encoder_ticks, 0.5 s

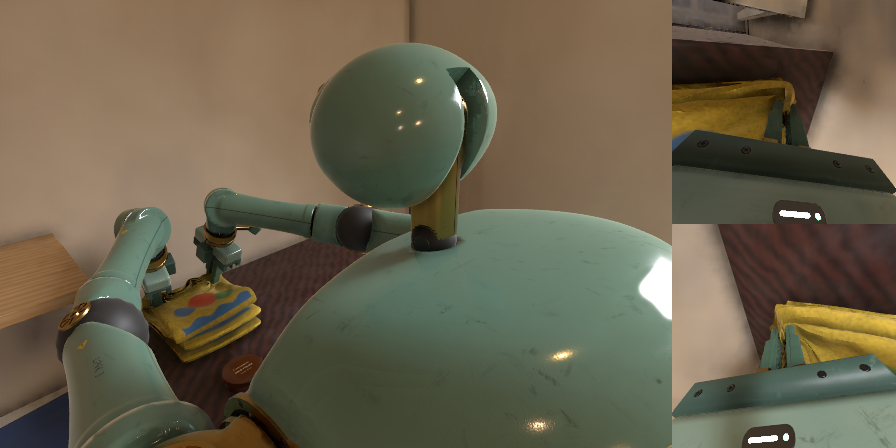R joints 93 3 -66 42 82 -91 -35, 736 -76 73, 44 6 -89, -89 -12 -45, 7. L joints 93 -1 -63 36 79 -90 -38, 739 58 74, 44 -7 -89, 88 -13 45, 7. Torso joints 274. Base. Camera -71 265 487, 69 -64 -35, -70 -71 -6
3101,2085,1295,2529,2978,1016,1650,7,3105,2034,1327,2462,2946,1029,1620,7,274,0,0,2048

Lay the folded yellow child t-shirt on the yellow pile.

3104,2078,1296,2511,2975,1026,1637,31,3107,2031,1325,2454,2938,1042,1612,27,274,0,0,2048
